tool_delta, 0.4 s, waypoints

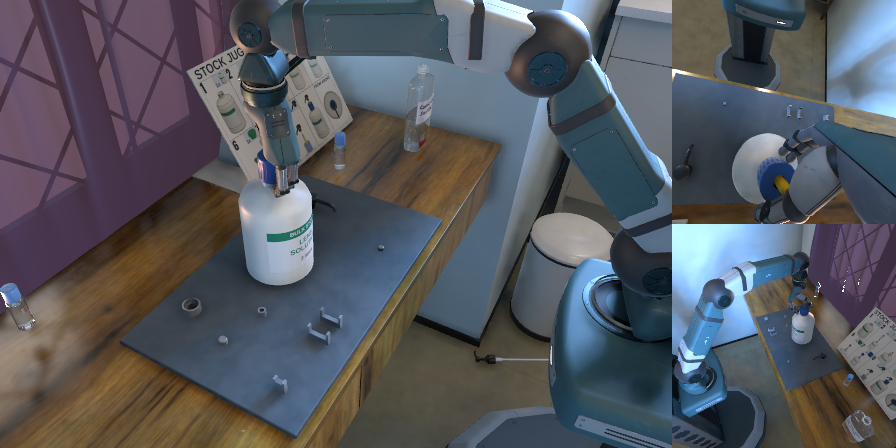R -100 486 762, -26 80 55, 34 60 -72, 67, tips 15 6 125, 24 88 126, 7 88 126. Base. Camera 721, 0 63 78, 100 0 0

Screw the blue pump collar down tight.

R502499500500455441480t500509500i499493500m499492499 B500500500
